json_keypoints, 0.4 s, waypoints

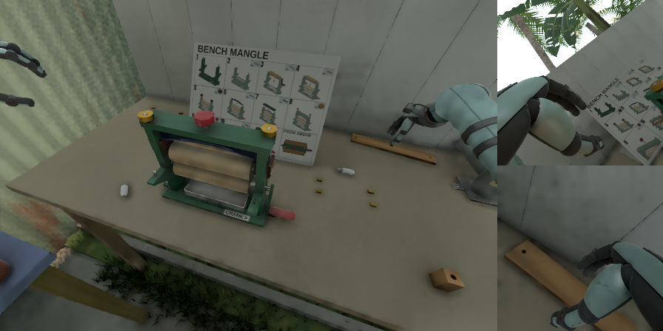R 686 -522 62, 8 20 -98, 87 -49 -3, 63, tips 13 1 104, 18 77 105, 3 77 105. L 558 328 289, 44 -56 -71, -50 50 -71, 41, tips 13 -13 104, 18 -66 105, 3 -66 105. Base. Camera 215 -7 424, 71 -7 -70, -7 -100 2
{"right": {"points": [676.9, -545.7, 179.4, 650.1, -501.4, 63.4, 722.5, -542.2, 60.9], "thumb": [12.7, 1.2, 104.4], "index": [17.9, 77.0, 105.2], "middle": [3.2, 76.9, 105.3]}, "left": {"points": [505.9, 395.3, 373.9, 543.2, 343.5, 267.8, 573.6, 313.2, 310.6], "thumb": [12.9, -12.7, 104.4], "index": [17.5, -65.7, 105.2], "middle": [3.3, -66.3, 105.2]}, "base": [0.0, 0.0, 0.000]}

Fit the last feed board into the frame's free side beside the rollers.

{"right": {"points": [688.1, -572.3, 164.0, 660.6, -535.3, 45.6, 731.6, -579.2, 44.8], "thumb": [12.9, 0.9, 104.2], "index": [17.9, 77.2, 105.2], "middle": [3.3, 77.1, 105.3]}, "left": {"points": [506.1, 395.2, 373.5, 543.3, 343.3, 267.4, 573.6, 313.1, 310.1], "thumb": [13.0, -12.8, 104.9], "index": [17.5, -65.8, 105.2]}, "base": [-0.1, 0.1, 0.000]}
